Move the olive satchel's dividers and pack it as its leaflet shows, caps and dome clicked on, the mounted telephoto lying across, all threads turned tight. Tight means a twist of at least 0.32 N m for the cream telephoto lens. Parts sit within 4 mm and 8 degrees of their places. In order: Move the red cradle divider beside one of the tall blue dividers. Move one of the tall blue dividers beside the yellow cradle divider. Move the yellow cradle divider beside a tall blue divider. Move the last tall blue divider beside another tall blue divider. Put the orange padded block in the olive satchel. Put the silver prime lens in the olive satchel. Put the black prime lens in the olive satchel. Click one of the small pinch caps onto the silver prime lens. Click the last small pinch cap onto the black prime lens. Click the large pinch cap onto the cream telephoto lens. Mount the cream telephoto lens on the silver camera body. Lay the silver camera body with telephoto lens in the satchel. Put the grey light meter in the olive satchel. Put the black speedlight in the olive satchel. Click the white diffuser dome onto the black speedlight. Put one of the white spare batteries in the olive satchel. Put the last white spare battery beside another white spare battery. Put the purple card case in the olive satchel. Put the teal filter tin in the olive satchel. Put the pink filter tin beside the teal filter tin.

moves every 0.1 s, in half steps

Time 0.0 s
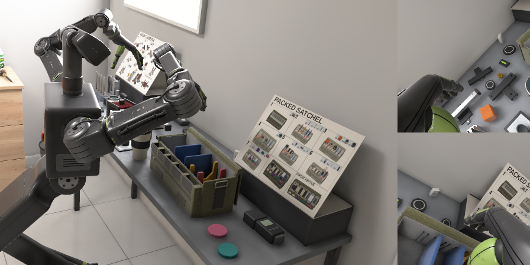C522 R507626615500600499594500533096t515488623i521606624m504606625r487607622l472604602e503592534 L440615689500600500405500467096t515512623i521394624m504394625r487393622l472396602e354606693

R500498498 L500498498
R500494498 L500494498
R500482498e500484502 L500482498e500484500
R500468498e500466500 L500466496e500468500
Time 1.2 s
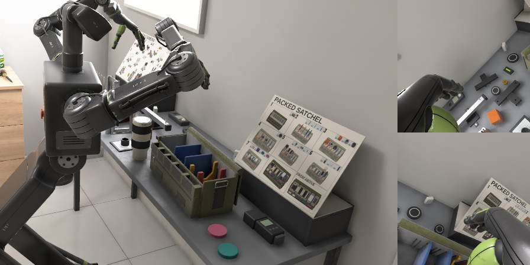C522 R507604615500600499594500533096t515488623i521606624m504606625r487607622l472604602e503572534 L440592689500600500406500467096t515512623i521394624m504394625r487393622l472396602e354586693

R498464496e502460500 L500462496e500464504
R498474498e504466500 L500472498e499474506
R500488498
hold
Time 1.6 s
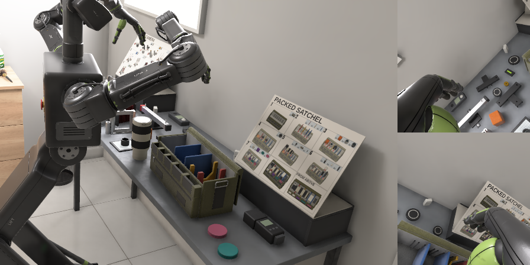C522 R507599615500600499594500533096t515488623i521606624m504606625r487607622l472604602e503565534 L440588689500600500405500467096t515512623i521394624m504394625r487393622l472396602e354580694

L498498496
hold
hold
hold
Ri499500500m500493500r500499500
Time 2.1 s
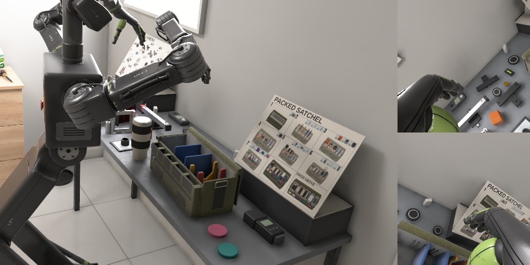C522 R507599615500600499594500533096t515488623i521606624m504606625r487607622l472604602e503566534 L440588689500600500405500467096t515512623i521394624m504394625r487393622l472396602e354580694

Ri497500500m500467494r500480501l501492504
Ri495500500m501444473r501448487l503463506
Ri495500500m502449457r502437457l507439486
Rm501472460r502458447l506446460
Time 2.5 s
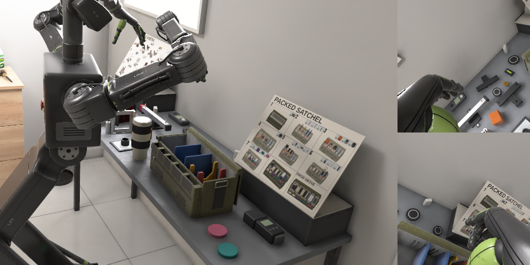C522 R507599615500600499594500533075t515488623i517605624m505552600r488554607l474565607e503566534 L440588689500600500405500467096t515512623i521394624m504394625r487393622l472396602e354580694

Rm501492479r502486460l505473456
Rm501498493r501499487l501496474
Rm500499494r500500498l500500491
Rm500500495r500500498
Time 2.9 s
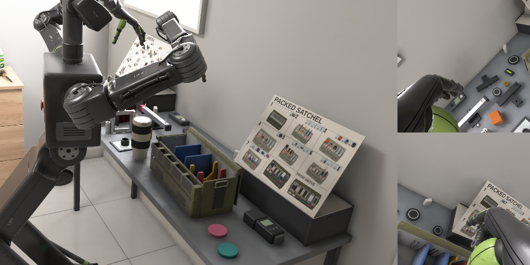C522 R507599615500600499594500533071t515488623i515605624m506543578r490540570l479539564e503566534 L440588689500600500405500467096t515512623i521394624m504394625r487393622l472396602e354580694

Rl500500498
Rl500500498 L504500498
Rr500500499 L520512502502502496500
Rr500500499l500500498 L540524505503506494500
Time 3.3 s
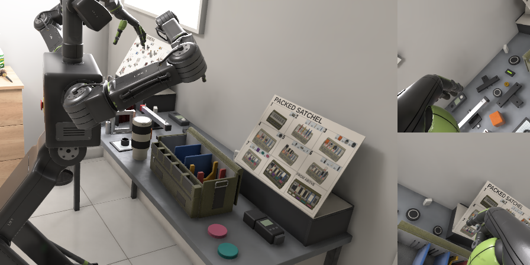C522 R507599615500600499594500533072t515488623i515605624m506544574r490540567l479538562e503566534 L442589689501600500405501468096t515512623i521394624m504394625r487393622l472396602e355580694

L559536509503508492500
L571544512503510490500
L575548512503510490500
L577550513503510488500
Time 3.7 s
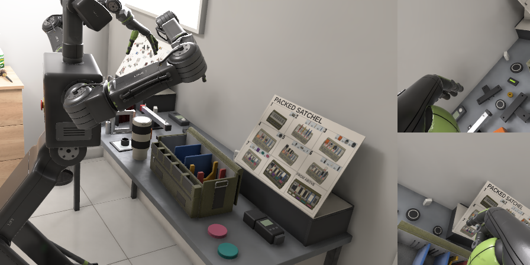C522 R507599615500600499594500533072t515488623i515605624m506544574r490540566l478538560e503566534 L457599692507600501404507475096t515512623i521394624m504394625r487393622l472396602e362584700

L577550513505510488500
L575546512505510488500
L567540510503510490500
L554532507503508490500
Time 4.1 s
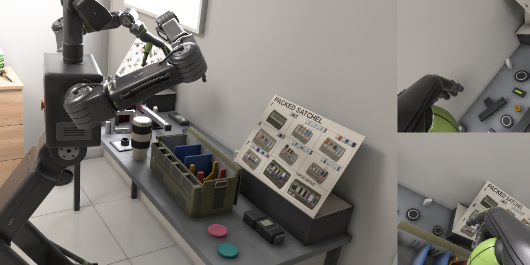C522 R507599615500600499594500533072t515488623i515605624m506544574r490540566l478538560e503566534 L473609695514599502403514482096t515512623i521394624m504394625r487393622l472396602e370585704

L528516502
L508500499
hold
hold
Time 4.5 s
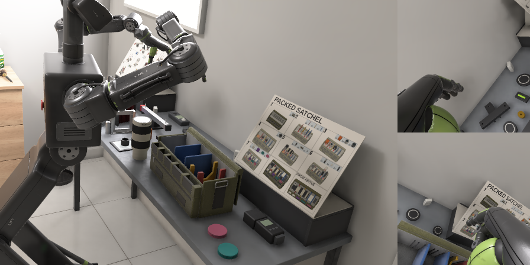C522 R507599615500600499594500533072t515488623i515605624m506544574r490540566l478538560e503566534 L477612696517599503403517484096t515512623i521394624m504394625r487393622l472396602e372584704

hold
hold
L498496496
L499494494
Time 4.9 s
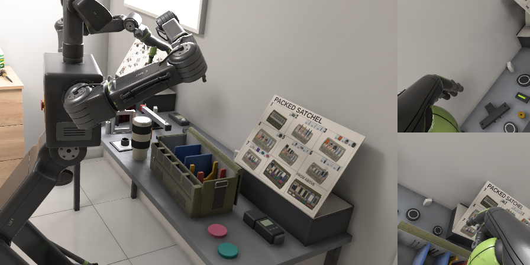C522 R507599615500600499594500533072t515488623i515605624m506544574r490540566l478538560e503566534 L477611696517598503403517484096t515512623i521394624m504394625r487393622l472396602e372584704

hold
hold
hold
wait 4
R496500498502500502500
